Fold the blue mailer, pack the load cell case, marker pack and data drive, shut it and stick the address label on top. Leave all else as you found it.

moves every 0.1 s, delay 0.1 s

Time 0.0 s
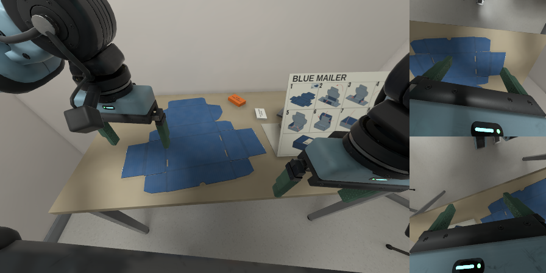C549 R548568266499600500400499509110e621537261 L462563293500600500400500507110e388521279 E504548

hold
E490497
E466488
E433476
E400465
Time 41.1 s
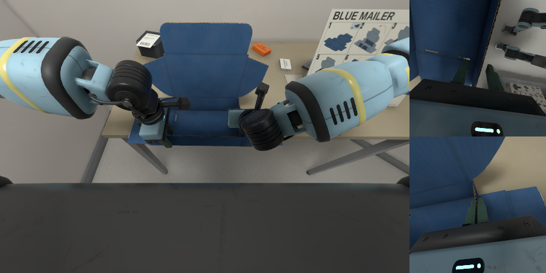C562 R531601324500565576600500500002e594522288 L468602296511599499499499400040e389533282 E500562

L471503513
L483502523e493498494
L497502531500500500500e507498506
L511501533501500500500e516499514
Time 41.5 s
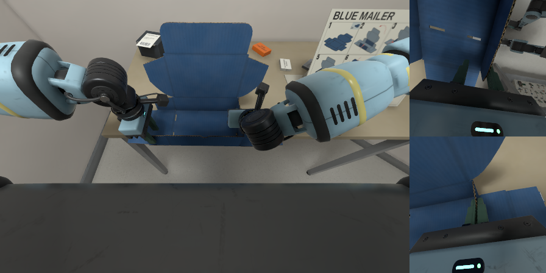C562 R531601324500565576600500500002e594522288 L456603301511599500499500400040e380533275 E500562

L521500530502500500500e523498518
L530500523504500500500
L534500513505500500500
L535501500
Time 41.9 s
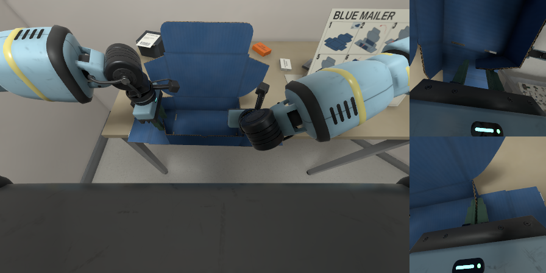C562 R531601324501565576600500499002e594522288 L464603313511599503499503400040e389533282 E500562

L534500491502499500500
L529500481
L521500476e512495506
L512501484500500499500
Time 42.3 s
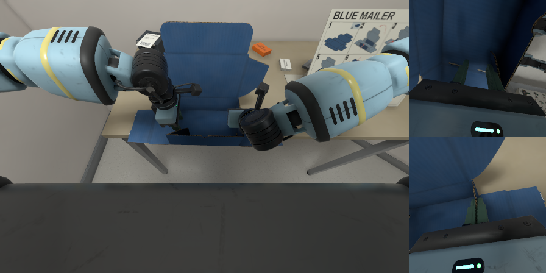C562 R531601324501565576600501499002e594522288 L479602307510599507500507400039e401532289 E500562

L504501496501500499500
L498500510506500496500
L494498521512500493461
L488497526514500490500
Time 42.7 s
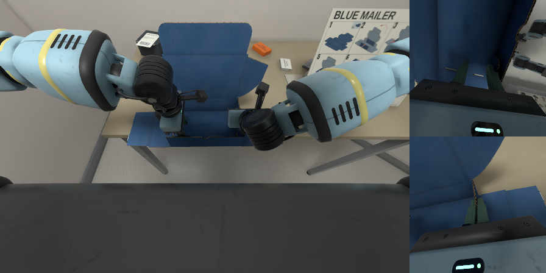C562 R530601324499565576600501501002e594522287 L480602306513599511500512401040e399531288 E500562

L483497525513500488500
L476498523511500486500
L470498520508501485500
L467499515501502484500e459509462
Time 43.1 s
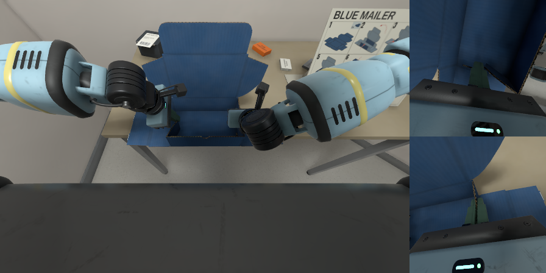C562 R530601324499565576600501501002e594522287 L473601316529591530504530405000e385535279 E500562

L466499510496504484500e466506463
L465499508493504484500
L465499508491504485500
L467501512491504485500
